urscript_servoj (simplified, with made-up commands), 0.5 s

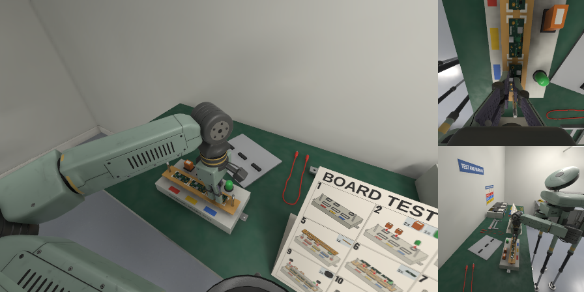R joints -101 103 73 135 66 91 62, 499 152 90, -1 -5 -100, 99 -14 0, 6. Torso joints 616. Base. Head 23 41. Camera 234 33 534, 69 29 -66, 39 -92 0
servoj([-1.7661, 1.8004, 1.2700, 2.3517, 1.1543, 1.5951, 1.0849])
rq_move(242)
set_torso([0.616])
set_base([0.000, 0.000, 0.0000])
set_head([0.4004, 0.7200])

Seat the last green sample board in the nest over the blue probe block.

servoj([-1.7664, 1.7904, 1.2970, 2.3606, 1.1801, 1.5817, 1.0755])
rq_move(254)
set_base([0.000, 0.000, -0.0004])
